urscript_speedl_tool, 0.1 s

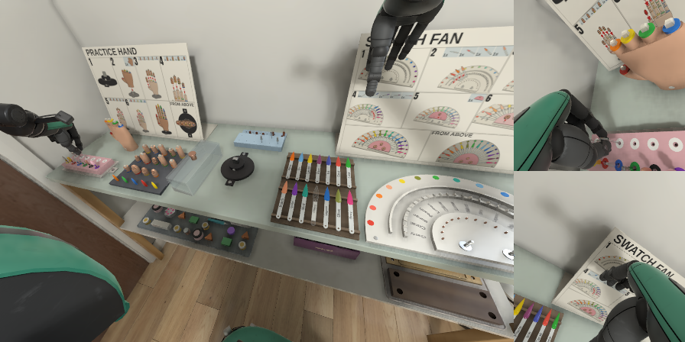R 201 147 371, 0 100 0, 41 0 91, 96, tips 15 -12 123, 21 106 124, 4 106 125, -13 107 122, -28 104 102. L -626 339 489, -19 98 4, 23 9 -97, 0, tips 15 -38 125, 16 -55 126, 7 -44 69, -10 -41 62, -21 -40 56. Camera 404, -7 71 70, 100 10 0

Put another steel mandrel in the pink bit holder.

speedl(in_tool([0.000, 0.000, 0.000, 0.00, 0.00, 0.00]), a=5) # right
rq_move(0) # right
set_thumb([0.000, 0.000, 0.000]) # right
set_index([0.000, 0.000, 0.000]) # right
set_middle([0.000, 0.000, 0.000]) # right
set_ring([0.000, 0.000, 0.000]) # right
set_little([0.000, 0.000, 0.000]) # right
speedl(in_tool([0.008, -0.006, 0.016, 0.00, 0.00, 0.00]), a=5) # left
rq_move(253) # left
set_thumb([0.000, 0.000, 0.000]) # left
set_index([0.000, 0.000, 0.000]) # left
set_middle([0.000, 0.000, 0.000]) # left
set_ring([0.000, 0.000, 0.000]) # left
set_little([0.000, 0.000, 0.000]) # left
